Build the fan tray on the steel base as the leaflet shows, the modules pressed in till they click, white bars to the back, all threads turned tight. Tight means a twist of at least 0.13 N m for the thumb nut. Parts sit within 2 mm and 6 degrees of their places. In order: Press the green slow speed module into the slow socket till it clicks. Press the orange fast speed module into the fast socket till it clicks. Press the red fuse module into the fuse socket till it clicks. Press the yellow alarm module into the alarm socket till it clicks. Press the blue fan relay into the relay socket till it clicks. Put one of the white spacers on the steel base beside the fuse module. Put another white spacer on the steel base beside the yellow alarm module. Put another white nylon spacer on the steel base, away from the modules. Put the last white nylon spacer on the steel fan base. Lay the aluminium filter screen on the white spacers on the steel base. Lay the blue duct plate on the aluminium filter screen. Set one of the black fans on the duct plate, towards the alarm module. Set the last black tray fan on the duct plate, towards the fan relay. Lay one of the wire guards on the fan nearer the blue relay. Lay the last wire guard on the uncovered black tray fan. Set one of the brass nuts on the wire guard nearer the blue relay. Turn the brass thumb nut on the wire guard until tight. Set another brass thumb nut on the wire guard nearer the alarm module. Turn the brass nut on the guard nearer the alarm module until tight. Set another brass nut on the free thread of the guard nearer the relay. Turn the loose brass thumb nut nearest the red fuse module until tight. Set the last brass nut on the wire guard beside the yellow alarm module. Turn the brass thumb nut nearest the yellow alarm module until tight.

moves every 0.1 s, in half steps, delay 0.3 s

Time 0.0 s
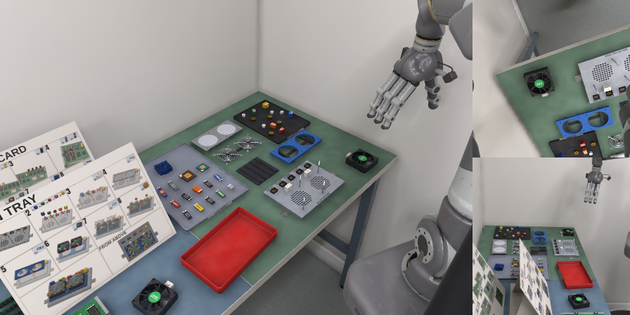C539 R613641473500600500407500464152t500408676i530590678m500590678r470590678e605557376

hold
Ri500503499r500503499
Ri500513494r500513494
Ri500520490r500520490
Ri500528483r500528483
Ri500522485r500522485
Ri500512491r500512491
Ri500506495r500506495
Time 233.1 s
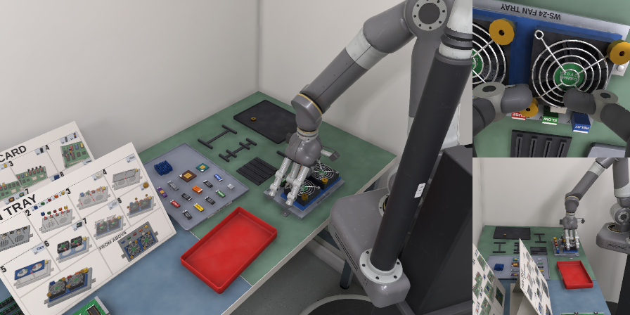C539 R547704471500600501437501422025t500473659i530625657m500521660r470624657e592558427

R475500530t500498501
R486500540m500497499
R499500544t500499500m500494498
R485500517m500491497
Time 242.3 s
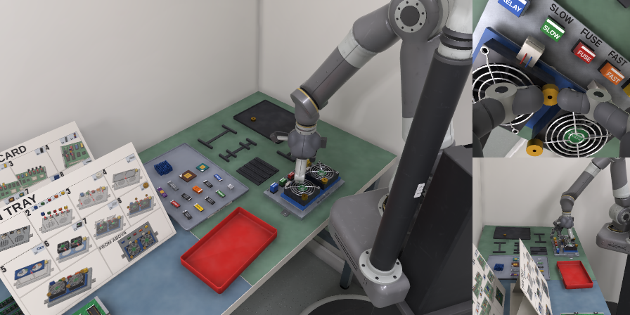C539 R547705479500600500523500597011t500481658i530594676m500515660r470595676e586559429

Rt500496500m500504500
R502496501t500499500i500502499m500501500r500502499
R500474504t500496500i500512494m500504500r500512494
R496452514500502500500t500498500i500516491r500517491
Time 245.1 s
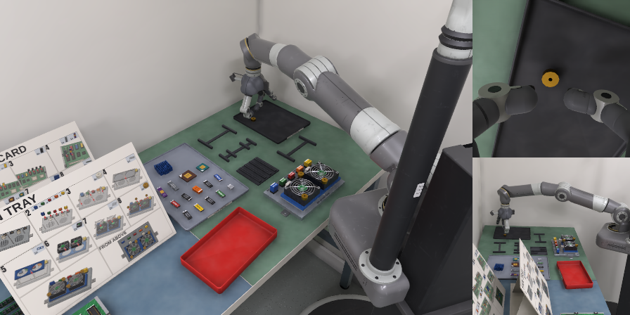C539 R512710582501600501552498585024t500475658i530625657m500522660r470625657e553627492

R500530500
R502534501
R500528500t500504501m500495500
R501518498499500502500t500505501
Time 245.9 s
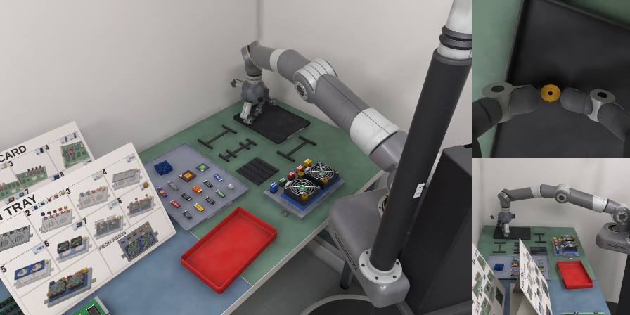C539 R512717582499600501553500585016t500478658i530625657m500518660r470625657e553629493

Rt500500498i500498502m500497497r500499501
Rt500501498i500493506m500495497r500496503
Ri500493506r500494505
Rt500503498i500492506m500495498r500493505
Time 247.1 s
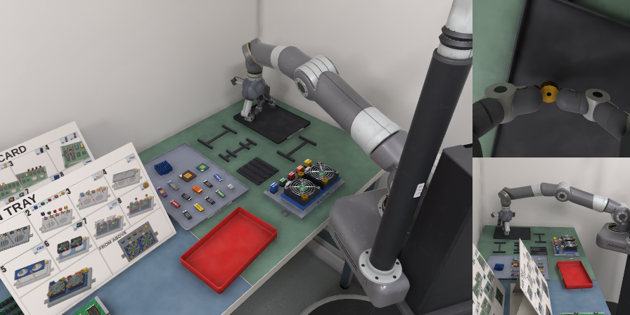C539 R513714582499600501553500585011t500480658i530608670m500514660r470609669e553627492

R544470430501476498500
R550472422499474497500i500498501
R551474416498470499500i500498501r500497501
R552476416498470499500
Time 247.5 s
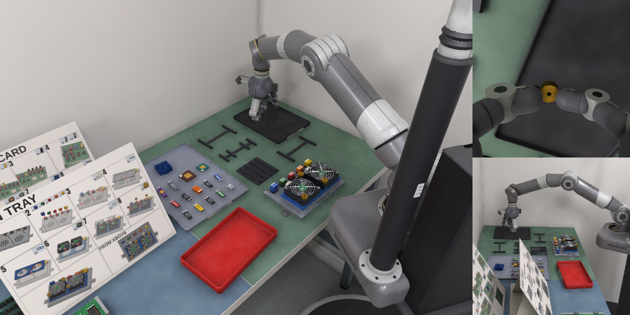C539 R520706570498600502540499592011t500480658i530599675m500514660r470598675e555607484

R555478415498470499500
R554480413496470498500
R554480413497470496500
R553482415499470497500
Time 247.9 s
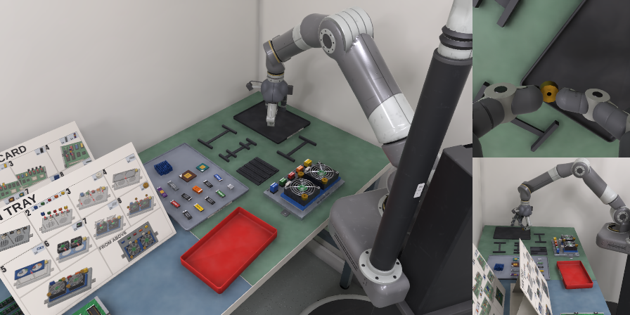C539 R531701552498600502518498598011t500480658i530598675m500514660r470595676e562587471

R553486415498470499500
R555486415496470498500
R555488415496470498500
R552490412498470499500
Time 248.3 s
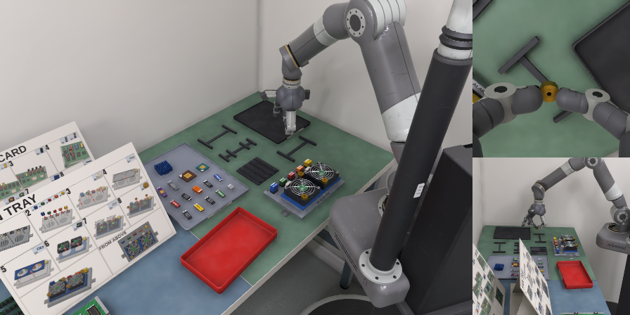C539 R543697532498600502494498600011t500480658i530597676m500514660r470594676e573572457

R552492412498470499500
R552496418499472497500
R547502427499474497500
R534510445498480499500
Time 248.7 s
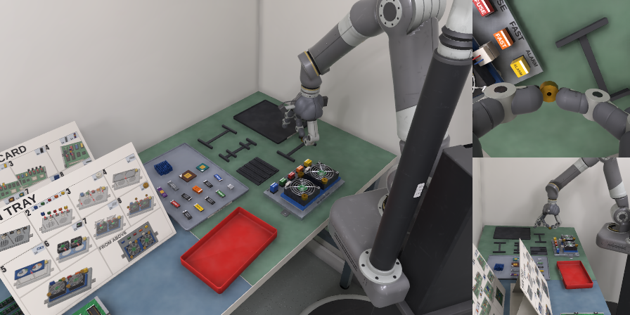C539 R553695515498600501473498596011t500480658i530597676m500514660r470594676e585563443

R521516464496486498500
R510512483
hold
hold
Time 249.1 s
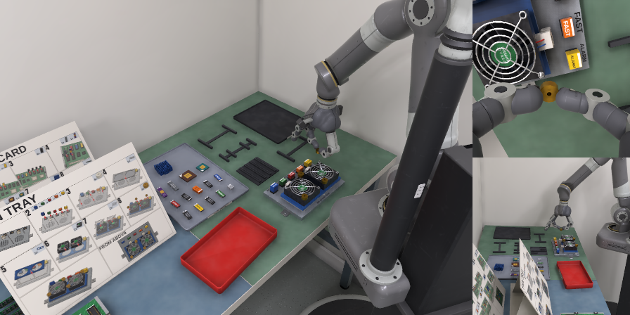C539 R563695498498600501455498589011t500480658i530597676m500514660r470594676e594559432

hold
R499510502
R501518503
R501518503
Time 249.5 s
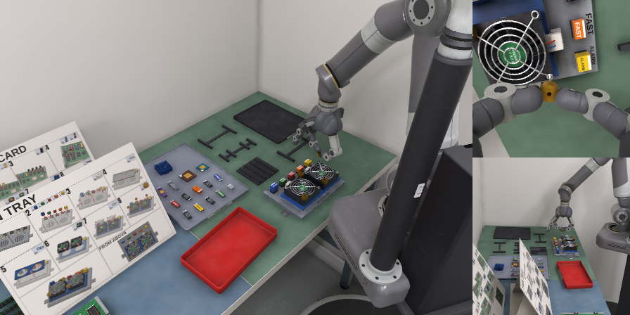C539 R564696496499600500452499588011t500480658i530597676m500514660r470594676e594559431

R499514502
R500510500
R500508500t500505498i500499500m500491495
R500506500
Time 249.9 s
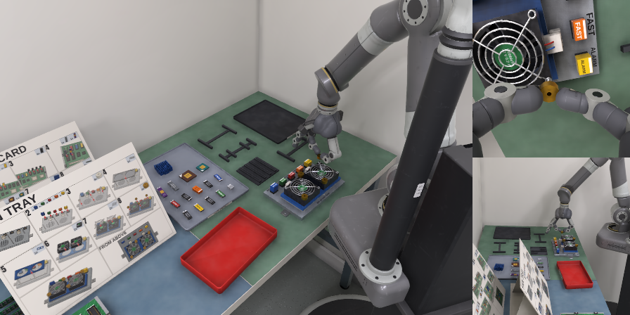C539 R564700497499600500452500588011t500480658i530597676m500514660r470594676e592559434

R500506500
R500506500i500498500
R500506500
hold
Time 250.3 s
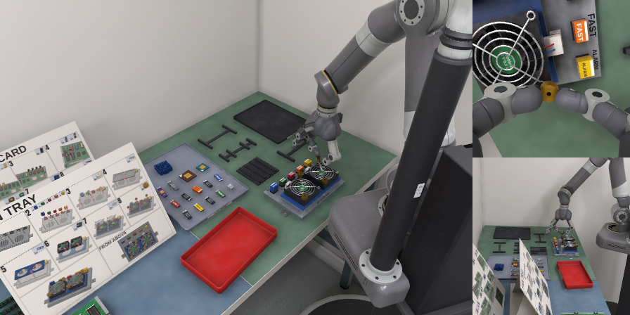C539 R564702497499600500452500588011t500480658i530596676m500514660r470594676e591560435

hold
Rt500503499m500496498
R500500500t500500501m500499500
Rt500498500m500502500
Rt500497500m500503500
Rt500495500m500505500
R502500501t500497499i500512494m500506500r500513494
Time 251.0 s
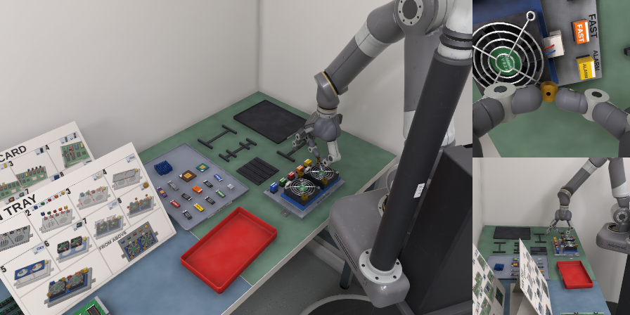C539 R564702497499600500452500588011t500480659i530594676m500514660r470594676e591560436

R513506506i500520489m500505500r500520489
R522512510501500498500t500500499r500523486
R511508514i500517489
R491502514i500513491r500511491
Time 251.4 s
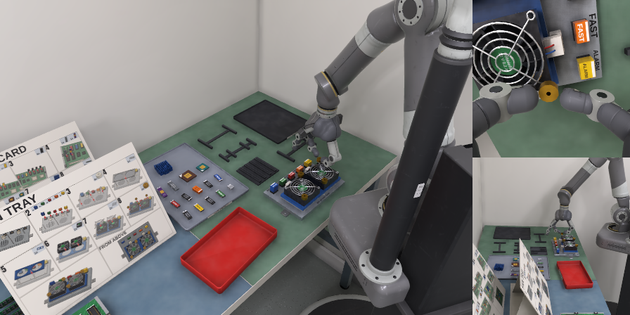C539 R564703497499600500452500588019t500476659i530596675m500518660r470597675e591560436

R475500502i500509493
R464500492t500501500i500504496r500504496
R454502503t500503500r500505496
R457502517t500505499i500504496
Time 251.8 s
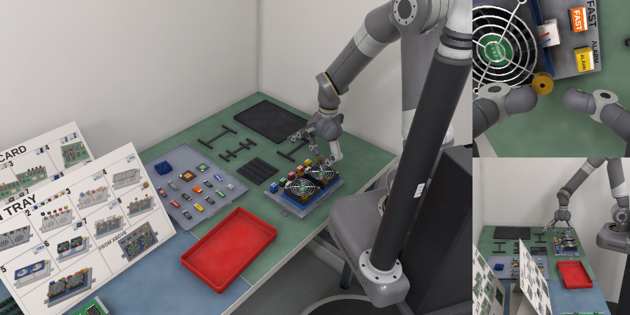C539 R566704499500600500452500588023t500475658i530620661m500521660r470620661e590561439

R476500500t500508498i500503497
R504500469t500509497i500503497
R526500459t500507498
R536500475t500501500i500503497
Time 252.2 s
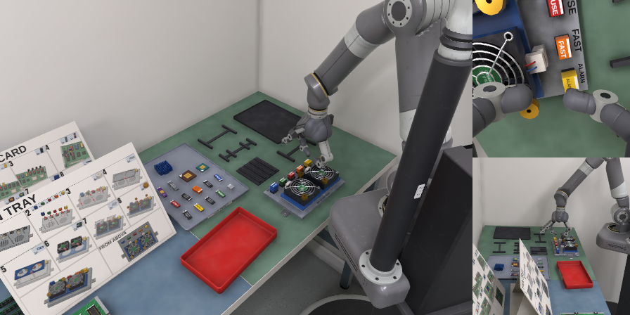C539 R558704499500600500453500588028t500470660i530620661m500521660r470623658e587562440

R538500500t500498501i500506494
R537500511
R543500498t500498500i500507494
R543500485m500495499
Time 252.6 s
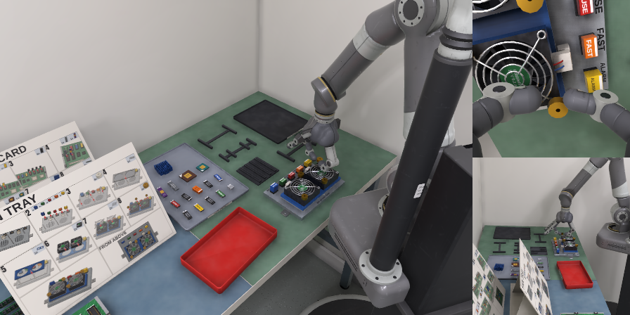C539 R562704493500600500452499588019t500479657i530618663m500521660r470625657e591560435

R522502504i500504497m500492497
R497502534i500503497m500490497
R474500541m500495498
R462500524m500499500
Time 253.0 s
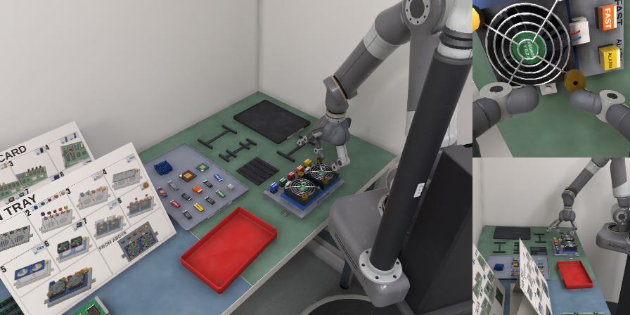C539 R571704493499600500452499588026t500477658i530623659m500526662r470625657e594559434

R462500500m500502500
R463500489m500502501
R454502503t500503499
R457500517t500505499
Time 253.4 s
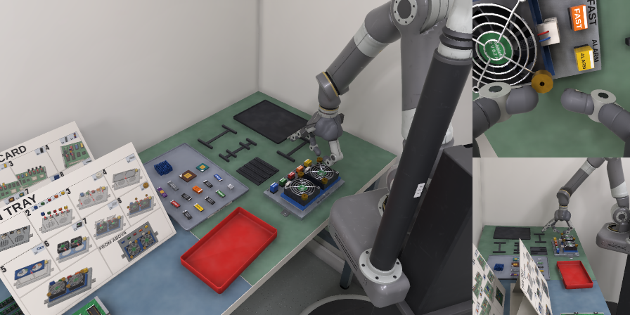C539 R566704499500600500452500588022t500474658i530625657m500519659r470625657e590561439

R476500500t500507498
R504502469t500509498
R528500460t500505499
R536498475t500501500
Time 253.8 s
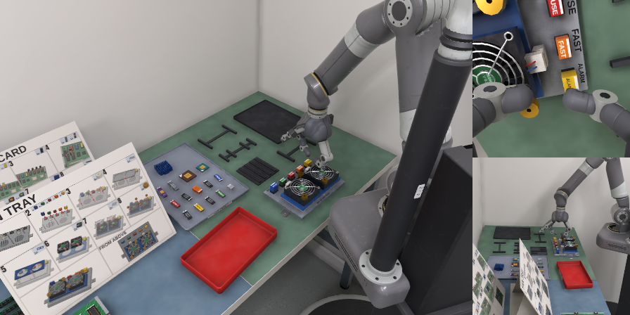C539 R557704499500600500452500588025t500472659i530625656m500521660r470625657e587562440

R538500500t500498500
R539500512
R544502496m500498499
R543502485m500495498
